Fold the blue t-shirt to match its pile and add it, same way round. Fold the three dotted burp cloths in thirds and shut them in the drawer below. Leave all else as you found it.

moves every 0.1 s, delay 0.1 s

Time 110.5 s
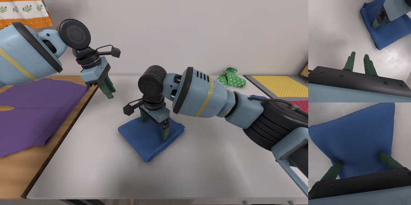C540 R498597322500600500439500579110e569554293 L459568345524597508499508400027e395536285 E500540

R500502497500515500500
R500503497500516500500
R501502497500516500500
R501502498500516500500
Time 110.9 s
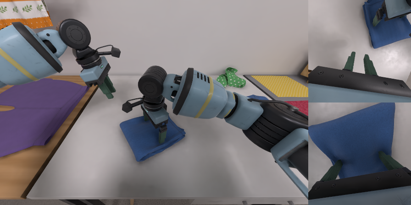C540 R498597321500600500458500591110e569555293 L459568345524597508499508400027e395536285 E500540

R500503498500516500500
R500502497499515500500
R500502497499515500500
R500503497500516500500
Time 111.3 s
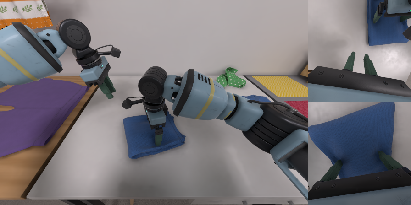C540 R498597320500600500480500598110e569557292 L459568345524597508499508400027e395536285 E500540

R500503497500516500500
R501502497500516500500
R501502497500515499500
R501503497500515499500
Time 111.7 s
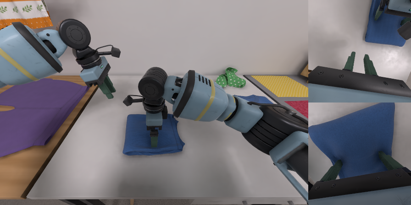C540 R498597319500600500503500600110e570558292 L459568345524597508499508400027e395536285 E500540

R500502497500516500500
R500502497499516500500
R500503497499516500500
R500503496500516500500
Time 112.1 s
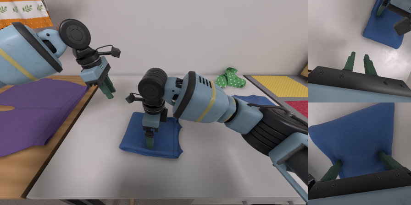C540 R498597318500600500525500597110e569559292 L459568345524597508499508400027e395536285 E500540

R501502496500515500500
R501502496500515500500
R500503496499516500500
R500502496499516500500
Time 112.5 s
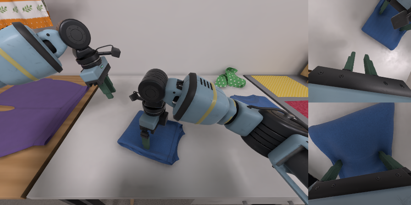C540 R498597316500600500547500588110e570561292 L459568345524597508499508400027e395536285 E500540

R500502495500515499500
R500503495500515499500
R500503495499516500500
R500502495499516500500
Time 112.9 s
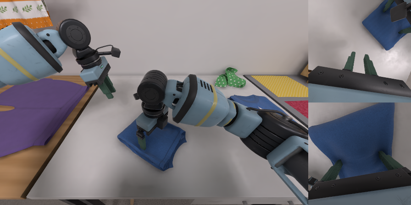C540 R498597314500600500565500576110e570562291 L459568345524597508499508400027e395536285 E500540

R501502494500516500500
R500503493500516500500
R500502493500515500500
R500502493499515500500
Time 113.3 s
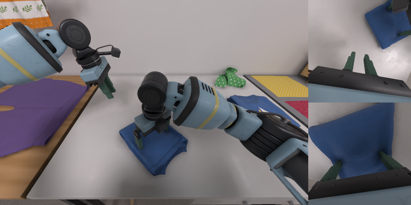C540 R498597312500600500580500561110e570563291 L459568345524597508499508400027e395536285 E500540

R501503493499516500500
R500502492500516500500
R500502492500515500500
R500503491499515500500
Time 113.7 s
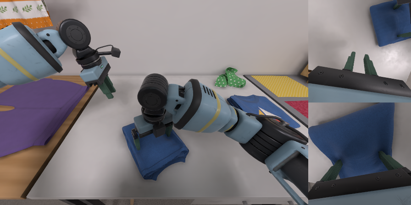C540 R498597308500600501592500538110e570566290 L459568345524597508499508400027e395536285 E500540

R501502491499516500500
R500502490499516500500
R500503489500515499500
R500502488500515499500
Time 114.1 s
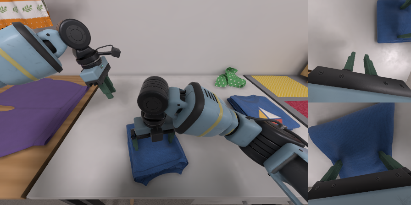C540 R498597305500600500598500519110e570568290 L459568345524597508499508400027e395536285 E500540

R500502488499515500500
R500502490499513500500
R500502494
hold
